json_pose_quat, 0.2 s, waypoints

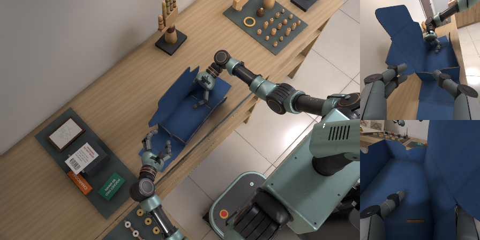R 593 -44 24, 0 91 -41, 97 10 23, 59, tips 0 -38 145, 12 38 147, -12 38 146. L 518 193 140, 48 -81 -35, -83 -28 -49, 52, tips 0 35 145, 12 -34 147, -12 -34 147. Base. Camera 158 432 1402, 27 -26 -93, -71 -71 -1
{"right": {"position": [0.593, -0.044, 0.024], "rotation": [0.332, -0.514, -0.664, -0.430], "gripper": 0.059, "thumb": [0.000, -0.038, 0.145], "index": [0.012, 0.038, 0.147], "middle": [-0.012, 0.038, 0.146]}, "left": {"position": [0.518, 0.193, 0.140], "rotation": [0.138, 0.574, -0.586, 0.555], "gripper": 0.052, "thumb": [0.000, 0.035, 0.145], "index": [0.012, -0.034, 0.147], "middle": [-0.012, -0.034, 0.147]}, "base": [0.000, 0.000, 0.000]}

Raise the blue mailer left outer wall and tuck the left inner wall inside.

{"right": {"position": [0.588, -0.043, 0.007], "rotation": [0.324, -0.511, -0.674, -0.425], "gripper": 0.066, "thumb": [0.000, -0.048, 0.147], "index": [0.012, 0.029, 0.146], "middle": [-0.012, 0.038, 0.147]}, "left": {"position": [0.562, 0.210, 0.203], "rotation": [0.100, 0.482, -0.641, 0.589], "gripper": 0.055, "thumb": [0.000, 0.036, 0.146], "index": [0.012, -0.035, 0.147], "middle": [-0.012, -0.036, 0.147]}}
